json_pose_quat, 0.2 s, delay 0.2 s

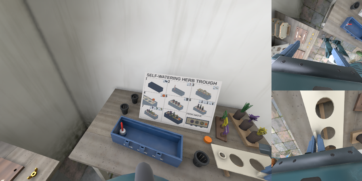R 266 -484 79, 1 0 -100, 98 -19 0, 7. L 305 425 485, 0 0 -100, 0 -100 0, 110. Base. Head 4 38. Camera 115 5 579, 79 5 -62, 6 -100 0
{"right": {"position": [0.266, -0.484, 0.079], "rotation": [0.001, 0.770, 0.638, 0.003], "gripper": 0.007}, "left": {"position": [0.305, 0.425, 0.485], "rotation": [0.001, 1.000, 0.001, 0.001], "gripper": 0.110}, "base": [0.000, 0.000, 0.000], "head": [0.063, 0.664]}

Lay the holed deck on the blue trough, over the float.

{"right": {"position": [0.291, -0.408, 0.136], "gripper": 0.000}}
